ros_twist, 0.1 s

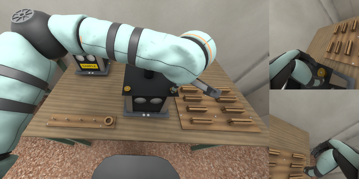R 442 -418 1122, 0 0 -100, 82 -57 0, 36, tips 12 15 104, 17 64 105, 4 64 105. L 407 -140 1017, 0 0 -100, -88 47 0, 33, tips 13 -17 104, 17 -62 105, 4 -63 105. Base. Head 2 42. Camera 175 0 1299, 60 3 -80, 3 -100 -1

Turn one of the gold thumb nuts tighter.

right_twist: {linear: {x: 0.000, y: 0.000, z: 0.000}, angular: {x: 0.00, y: 0.00, z: 0.00}}
right_gripper: {position: 0.036}
right_thumb: {thumb_x: 0.000, thumb_y: 0.000, thumb_z: 0.000}
right_index: {index_x: 0.000, index_y: 0.000, index_z: 0.000}
right_middle: {middle_x: 0.000, middle_y: 0.000, middle_z: 0.000}
left_twist: {linear: {x: -0.004, y: -0.001, z: -0.050}, angular: {x: 0.00, y: 0.00, z: 0.00}}
left_gripper: {position: 0.033}
left_thumb: {thumb_x: 0.000, thumb_y: 0.000, thumb_z: 0.000}
left_index: {index_x: 0.000, index_y: 0.000, index_z: 0.000}
left_middle: {middle_x: 0.000, middle_y: 0.000, middle_z: 0.000}
cmd_vel: {linear: {x: 0.000, y: 0.000}, angular: {z: 0.00}}
head: {pan: 0.00, tilt: 0.00}
